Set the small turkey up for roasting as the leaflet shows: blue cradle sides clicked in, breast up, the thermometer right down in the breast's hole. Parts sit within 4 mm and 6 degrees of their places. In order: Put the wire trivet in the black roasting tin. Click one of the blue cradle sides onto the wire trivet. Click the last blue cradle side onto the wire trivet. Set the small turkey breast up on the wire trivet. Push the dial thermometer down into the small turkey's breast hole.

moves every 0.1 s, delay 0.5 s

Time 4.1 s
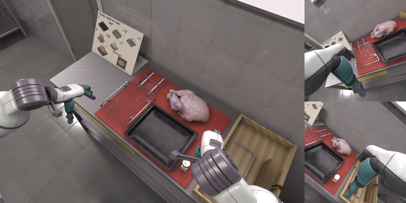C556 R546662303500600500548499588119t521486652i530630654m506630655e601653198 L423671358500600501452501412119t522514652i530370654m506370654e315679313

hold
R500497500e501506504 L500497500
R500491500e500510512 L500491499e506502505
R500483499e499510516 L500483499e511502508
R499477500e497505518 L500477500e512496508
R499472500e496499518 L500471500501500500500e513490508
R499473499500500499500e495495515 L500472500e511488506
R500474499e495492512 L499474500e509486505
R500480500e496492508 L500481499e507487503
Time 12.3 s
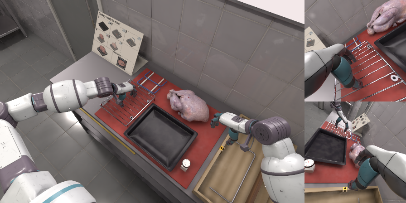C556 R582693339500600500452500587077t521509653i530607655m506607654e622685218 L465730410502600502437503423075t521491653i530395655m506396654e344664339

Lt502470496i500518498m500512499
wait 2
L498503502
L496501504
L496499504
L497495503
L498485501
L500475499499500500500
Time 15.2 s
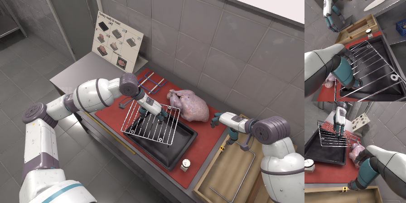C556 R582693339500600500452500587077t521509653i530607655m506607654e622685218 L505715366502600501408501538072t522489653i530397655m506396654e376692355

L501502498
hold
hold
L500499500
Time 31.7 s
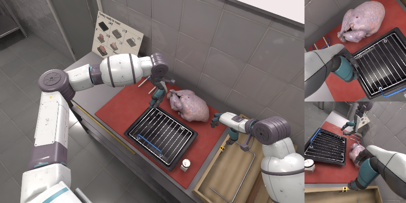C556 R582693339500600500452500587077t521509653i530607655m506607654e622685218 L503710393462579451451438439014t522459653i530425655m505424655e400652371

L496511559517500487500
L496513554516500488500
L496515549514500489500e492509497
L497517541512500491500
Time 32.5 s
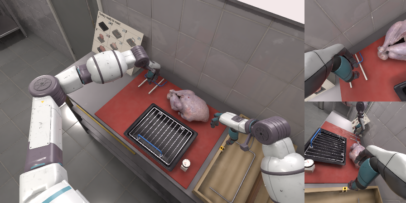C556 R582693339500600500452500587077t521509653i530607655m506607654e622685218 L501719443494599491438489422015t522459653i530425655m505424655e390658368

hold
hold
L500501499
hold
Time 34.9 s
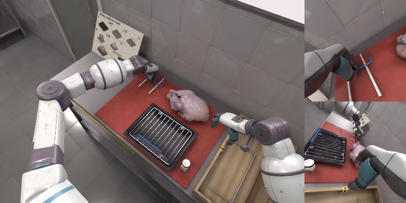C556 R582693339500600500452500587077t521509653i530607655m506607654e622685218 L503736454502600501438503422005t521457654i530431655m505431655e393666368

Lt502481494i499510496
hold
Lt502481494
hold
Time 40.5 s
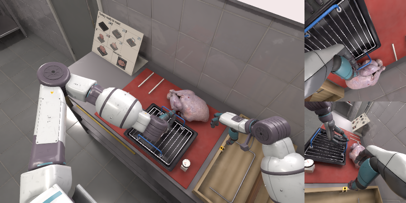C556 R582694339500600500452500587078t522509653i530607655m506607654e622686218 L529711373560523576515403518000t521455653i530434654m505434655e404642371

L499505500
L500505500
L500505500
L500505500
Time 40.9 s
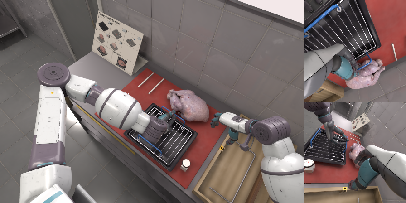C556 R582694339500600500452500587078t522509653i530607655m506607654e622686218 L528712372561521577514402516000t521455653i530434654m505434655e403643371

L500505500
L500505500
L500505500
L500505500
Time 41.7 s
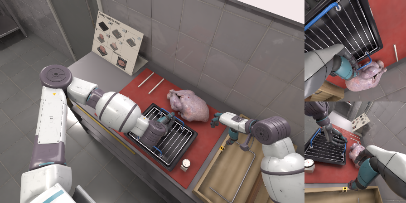C556 R582693339500600500452500587078t522509653i530607655m506607654e622686218 L528716372561519577512402514000t521455653i530434654m505434655e404646371

L500500500
hold
hold
hold
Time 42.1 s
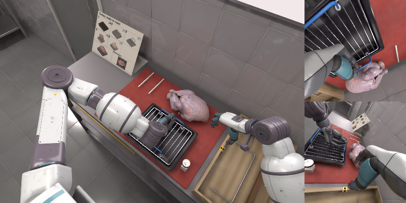C556 R582693339500600500452500587078t521509653i530607655m506607654e622686218 L528718372561519577512402514000t521455654i530435654m505434655e404647371

hold
hold
L501500501497500503500
L501500500494500505500t502486496i499507497m501505497
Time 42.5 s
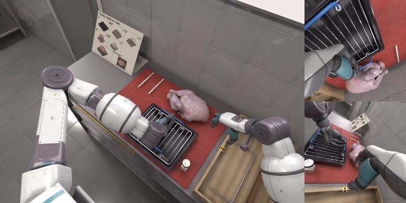C556 R582694339500600500452500587078t521509653i530607655m506607654e622686218 L528718372561519577512402514000t521456654i530435654m505435655e404647371

L500501500491500507500t501487496i499506497m501504497
L500504500491500507500t501488497i499505498m501503498
L499508499494500505500t501488497i500504499m500502499
L498513498t501488497i500502500m500501500
L498514499498500501500t502486496
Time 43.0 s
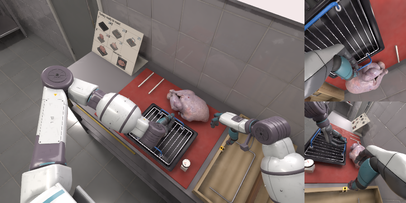C556 R582693339500600500452500587078t522509653i530607655m506607654e622686218 L528718372560522577514402517001t521456654i530435654m505435655e404646371

L499514500t501484496
hold
hold
Lm500499500
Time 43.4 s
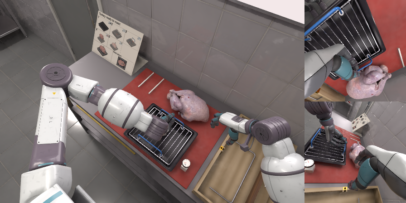C556 R582693339500600500452500587078t521509653i530607655m506607654e622686218 L527719371558533574521406525002t521460655i529438653m506437653e405644371

hold
Ri500501500
Rt500493500i500509498m500504499
Rt498476497i500527492m500518496
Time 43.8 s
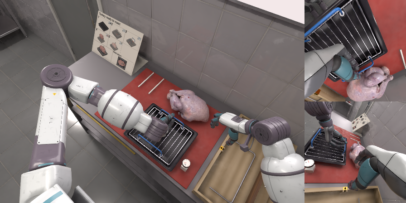C556 R581693339500600500452500587078t522509653i530607655m506607654e622686218 L527721371559533574521406525008t521466656i529438653m506437653e405645372

Rt498461490i500541484m500535489
Rt501457479i500539481m500542482
Rt502469480i500525484m500535481
Rt498485486i500513490m500519487
Rt500493492
Rt500498496
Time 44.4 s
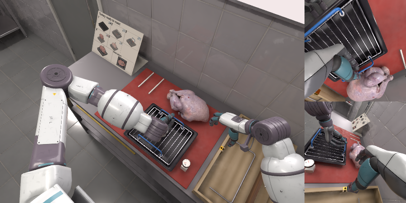C556 R582693339500600500452500587119t520486651i530633647m506626650e622686218 L527721371559533574521406525008t521466656i529438653m506437653e405645372

Rt501503502i500500501m500500501
Rt500509509i500496504m500496504 Lt501482496i500497500m500497501
Rt501510510i500492508m500493508 L500507501t500488497i500491501m500492501
Rt501503503i500494505m500495505 L501504502t500493497i501486501m500488501
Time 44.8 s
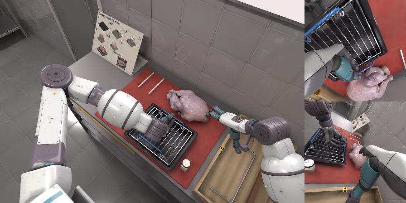C556 R582693339500600500452500587119t520456631i530659631m506660632e622686218 L527721371559533574521406525008t521466656i529438653m506437653e405645372

Rt500503502i500495505m500495505 L501501502t500495497i501488501m499487501
Rt500501501i500499501m500499500 L500497500t500495498m499485503
Rt500508504i500493503m500496501 L498494498t500494499i500499501m499488503
Rt500498499i500497502m500497502 L495490495499498500500t500498499i500498500m500487502
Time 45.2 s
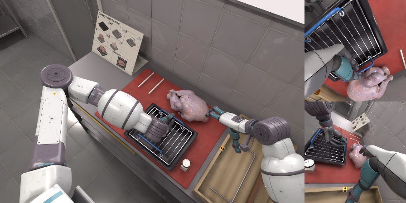C556 R582693339500600500452500587119t521463638i530656635m506656635e622686218 L527720371558533574521406526010t521466656i529435653m506436653e405645372

Rt500501501i500499500m500500501 L494486493497495499500t500504500i500494500m500487500e496491499
Rt500509504i500493503m500497501 L497480498493489497500t500510501i500491500m500493500e499489499
Rt500499499i500500501m500499501 L502477506487481496500t500512500i500489500m500495499e503488500
Rt500502501i500499501m500498501 L506474513483475495500t500513500i500489500m500495500e508488500
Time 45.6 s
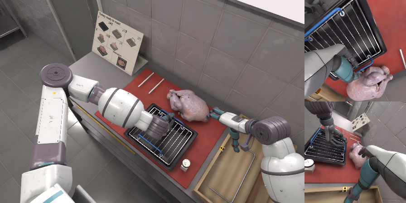C556 R582694339500600500452500587119t522467640i530650639m506652639e622686218 L527719371558535574522406527017t521461653i530423655m505423654e405644371

Rt500494497i500504499m500500501 L509471516481472494500t500512500i500489500m500492500e509487501
L509475519481471494500t500512500i500489500m500490500e510491501
L509480522480472494500t500511500i500489500m500489500e509497502
L510484526481472493500t500511500i500489500m500489500e508499502
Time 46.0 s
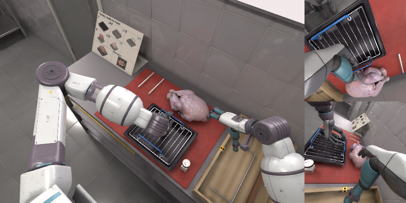C556 R582694339500600500452500587119t522473643i530645642m506649641e622686219 L525711371547541578513409540034t521468653i530415655m506412655e404640371

L510491528481471493500t500511500i500489500m500489500e508502502
L510493529481471493500t500512500i500489500m500489500e509505502
L510493529481472493500t500512500i500489500m500489500e508506502
R498501504500503500500 L509494529481472493500t500512500i500489500m500489500e508506502
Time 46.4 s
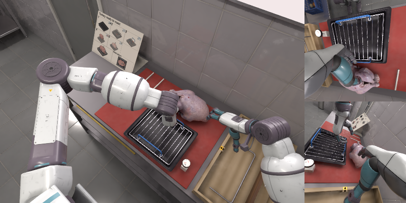C556 R582693339500600500452500587119t521467641i530649641m506649642e622686218 L528701378519561577484424564062t521483653i530401655m505401654e408636371

R496502510499508500500 L508496530481472493500t500511500i499490500m500489500e507508502
R491504523497517500500 L507497532482472493500t500510499i499490499m500489499e506509502
R486505537496525501500 L507500533482472493500t500509499i500492499m500490500e506510502
R481509549496530501500 L507503534481472493500i500495499e507510502
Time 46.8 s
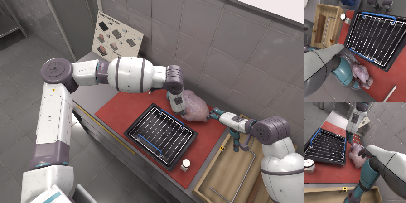C556 R582693339500600500452500587119t521467641i530649641m506649642e622686218 L531698389496580559449447568090t521497653i530386655m505387655e412637372

R479508556496531500500 L507505535481472493500
R476509559496531499500 L506505535482472493500
R476509561497531499500 L506506534482472493500
R476509561497530499500 L505507533482472493500
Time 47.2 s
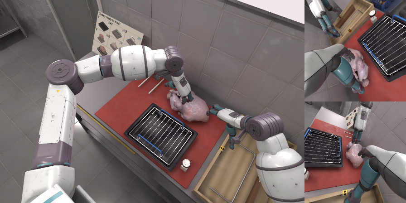C556 R578695348499600496473503596119t521467641i530649641m506649642e620684227 L534697401485594530419471552118t521511653i530372654m505372654e415641373

R476509560497528499500e457487560 L505509531482472493500e504513501
R477509556497527499500e455485556 L504512529482473494500e502512500
R480508551498525499500e454485550 L503514525483474494500e497514500
R485506537498520499500 L501515518487478495500
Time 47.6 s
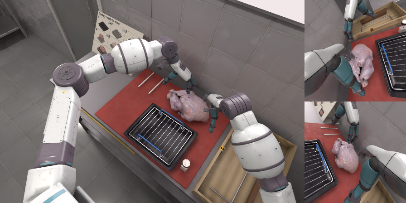C556 R569698372494599491518510598119t521467641i530649641m506649642e609682251 L537699414489599495402490519119t521514652i530373654m505370655e419647374

R491503523499514498500 L500510511491485496500
R496501510501507498500 L501506504496492498500
R500500502501503499500
R502500499
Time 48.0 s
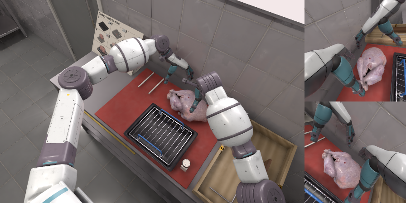C556 R560702396489599488554516583119t521467641i530649641m506649642e590676275 L540703425505594466402499481119t521514652i530373654m505370655e421652374

hold
hold
hold
hold
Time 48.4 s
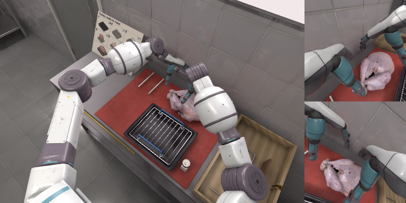C556 R557703402488599488565517575119t521467641i530649641m506649642e582674282 L541706428514590459406500467119t521514652i530373654m505370655e419655374

hold
hold
hold
hold
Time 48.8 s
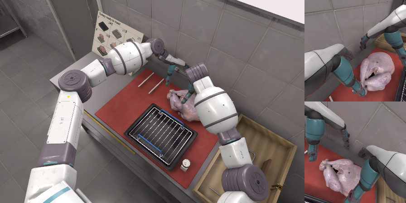C556 R557703402488599488565516574119t521467641i530649641m506649642e582674282 L541706428514591460406500467119t521514652i530373654m505370655e419655374

hold
hold
hold
hold
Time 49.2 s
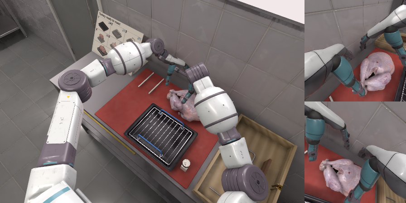C556 R557703402488599488565516574119t521467641i530649641m506649642e582674282 L541706428514591460406500467119t521514652i530373654m505370655e419655374

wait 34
R500507500
R501515499
R501525498500499499500
R502531498
R501534498
R501530499501500500500e502514495
R500524500
R500518500t500502501i500499501m500499501
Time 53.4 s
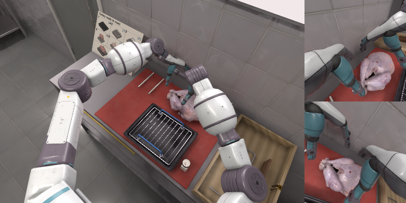C556 R558708401489599488564516575119t521467641i530649641m506649642e583677281 L541706428514591460406500467119t521514652i530373654m505370655e419655374

R499512500m500500501
R500507500t500512505i500492503m500496501
R500502500t500502501i500498502m500498502
Rt500506503i500495502m500497501
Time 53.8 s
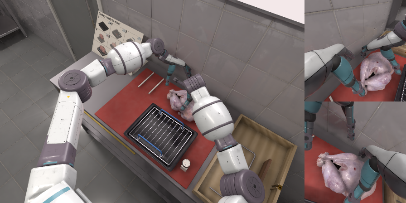C556 R558721401490599489564515575119t521467641i530649641m506649642e583683279 L541706428514591460406500467119t521514652i530373654m505370655e419655374

Rt500515507i500491504m500495502
Rt501520507i500487504m500493501
Rt501530509i500483505m500491502
R502502501500500499500t502530508i500487503m500493501
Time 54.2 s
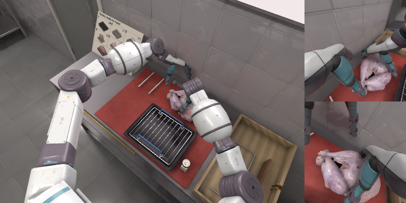C556 R558725401489599489564515575119t521472643i529644643m506646643e583685278 L541706428514591460406500467119t521514652i530373654m505370655e419655374

R502502502t502531507i500483505m500493503
Rt501530506i500482505m500492503
Rt501531506i500481506m500492503
Rt500532506i500481506m500492503
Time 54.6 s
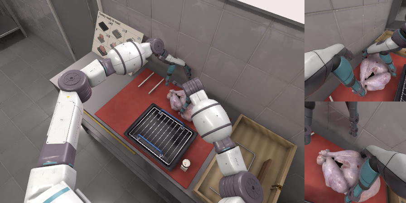C556 R557724401489599489564515575119t521478646i529636647m506640645e583685278 L541705427514591460406500467119t521514652i530373654m505370655e419655374

Rt500533506i500481506m500492503
Ri500481505
R503504501499499500500t501533505
R505504501499496501500
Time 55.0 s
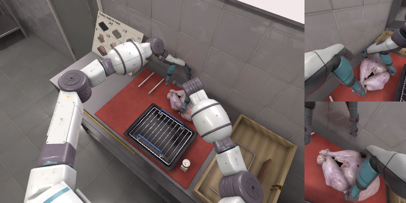C556 R558724401490599489564515575119t521481648i530633648m506636647e583685278 L541706427514591460406500467119t521514652i530373654m505370655e419655374

R508503500499492501500
R513503497498486500500
R517502495498480500500t496532504i500479505
R521502493498475501500t493531504m500492502
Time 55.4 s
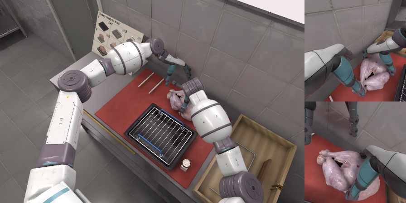C556 R557724401491599490564514576119t521482648i530632650m506635648e583685278 L541705427514591460406500467119t521514652i530373654m505370655e419655374

R523502491499473501500e519498484
R524503490499473501500t491529503i499477505
R524503491498473501500
R524503493498472501500
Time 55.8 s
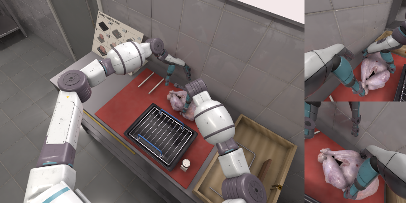C556 R560724400493599487548515586119t527484650i530634649m506636648e587685275 L540706428514591460406500467119t521514652i530373654m505370655e419655374

R525503495498472500500
R525503497499472501500t492527502i500475506m500492501
R524503498499472501500
R521503500499472500500t490526501
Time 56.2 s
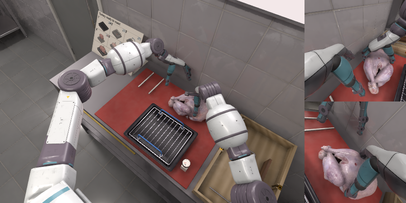C556 R568723396499599485511515598119t525487651i530636649m507635649e593685269 L541706428514591460406500467119t521514652i530373654m505370655e419655374

R516503502499472500500
R511503504499471500500
R507503504500471500500t489525501i500473506e485487519
R503503504500471500500
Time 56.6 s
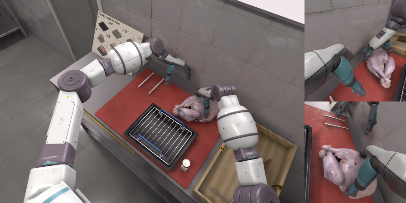C556 R577723395506599485472516595119t526488651i530636649m507635649e594684268 L540706428514591460406500467119t521514652i530373654m505370655e419655374

R501503502500471500500t489524501
R499503500500471501500
R497502498500471501500 L500501501
R495502495500470500500
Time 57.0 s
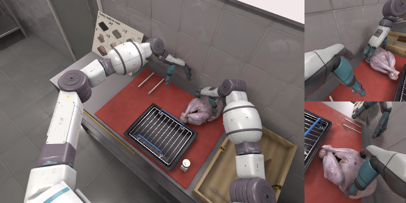C556 R581723396512598487438517577119t524489652i530636649m507636649e589680275 L541706427514591460406500467119t521514652i530373654m505370655e419655374

R492502492500470500500
R490503489499471501500
R488502486499471500500t499523502i502473506
R488502485499471500500e495493505
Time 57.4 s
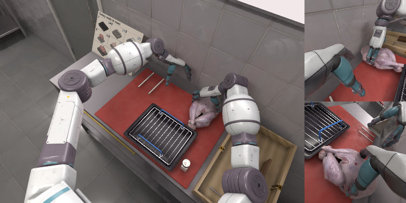C556 R581723396516598493413518547119t520489651i530636649m507636649e581675282 L541706428514591460406500467119t521514652i530373654m505370655e419655374

R489502485499472500500t505523502e498488505
R491502487499475500500e498486503
R494502489499479500500t506524502i501474505m499491501e498489503
R496502492499486499500e499492502
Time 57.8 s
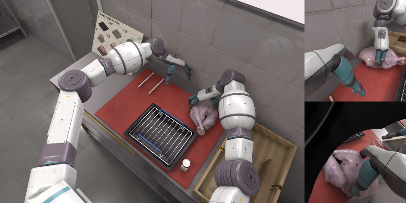C556 R577724393518598500402518509119t513489651i529635649m507636648e576673287 L541706428514591460406500467119t521514652i530373654m505370655e419655374

R498503495499492500500t503512502i500486504m499495501e499496501
R499505497499496500500t499501500i500499500m501500500
R500506498t498499500i500501500m501501500
Ri501501500
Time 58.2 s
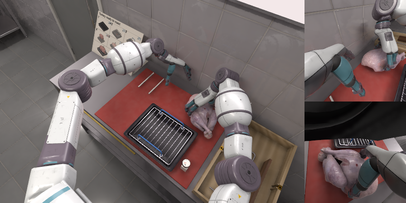C556 R573724389517598506405518475119t515488651i530635649m507636649e575668288 L541706428514591460406500467119t521514652i530373654m505370655e419655374

Rt499501500i501500499m500501499
Rt500502501i501500500m500501499
Rt500500501i501503497m499505496
R500501499t504497499i501510493m499511492
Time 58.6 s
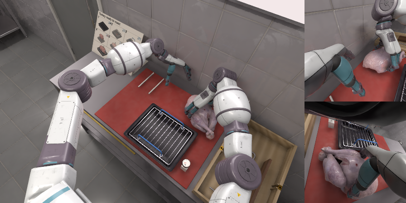C556 R572724388517598507407519468119t515485650i529636648m507637648e575667288 L541706428514591460406500467119t521514652i530373654m505370655e419655374

R500497499t507490495i502515488m498514490
R500489500t509484490i501517486m499515489
R500477500i500510491m499510492
R499468500t500500499i500499502m500500502
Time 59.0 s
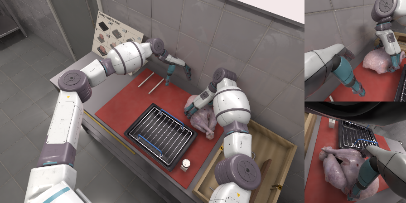C556 R572724387517598507407518468119t514481649i529640646m507639646e575667288 L541706428514591460406500467119t521514652i530373654m505370655e419655374

R500467498500505501500t499511505i500492508m500493508
R501472497501512502500t499511506i500489510m500489510
R504482495501521504500i500489509m500489509e528500480
R505489494501528505500i500489508m500489508e535505472
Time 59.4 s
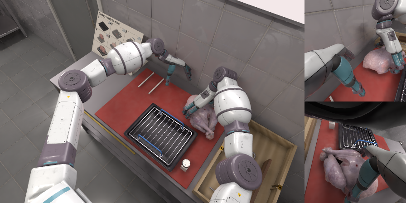C556 R573720387517598507407518468119t522466641i530657632m506657634e575665288 L541706428514591460406500467119t521514652i530373654m505370655e419655374

R505493492501532506500i500489508m500489508
R505494491502534506500i500489507m500489507
R505494490502534506500t500502501i500489506m500489505
R505494489502534507500t500505503i500489505m500489503e536513458
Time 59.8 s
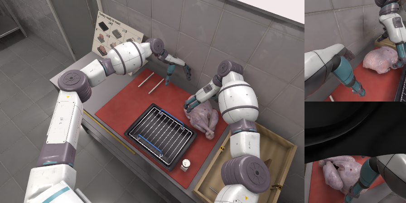C556 R572708386516599505403517484119t521476646i530647642m506647644e582661284 L540706428514591460406500467119t521514652i530373654m505370655e419655374

R506496488503534507500t500508504i500489503m500489501e535511457
R507496488503534506500t500509505i500491502m500490501e532509456
R507497487503533506500t500510504i500492500m500490500e528508459
R506496487503533507500t500509502i500492500m500490500e525505460
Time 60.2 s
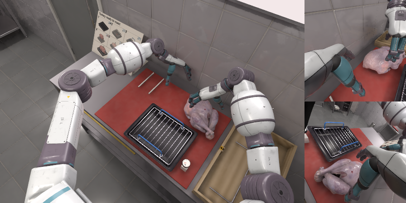C556 R574705382510599500406510531119t521478647i530633652m506633653e598666269 L541706428514591460406500467119t521514652i530373654m505370655e419655374

R506497486502534507500t500509501i500491500m500489500e523501460
R506497486502534506500t500509500i500490500m500495500e520497463
R506498486502533505500t500509500i500496500m500495500
R506500486502533505500t500510500i500496500m500497500
